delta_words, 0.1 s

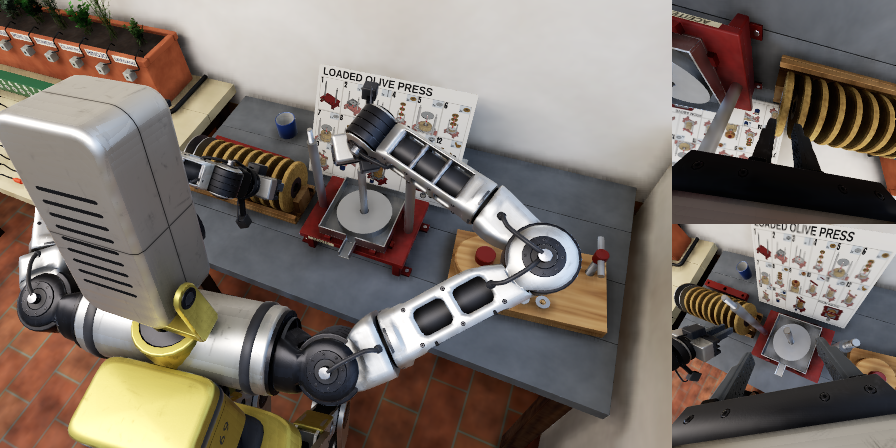R -11 641 624, -9 82 56, 99 0 15, 86. L -231 832 730, 26 77 58, -91 0 42, 22. Base. Camera 999, -8 81 59, 100 9 0

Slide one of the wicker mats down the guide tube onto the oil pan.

R right 1 down 15 cw 3 open 24 L right 0 B500500500
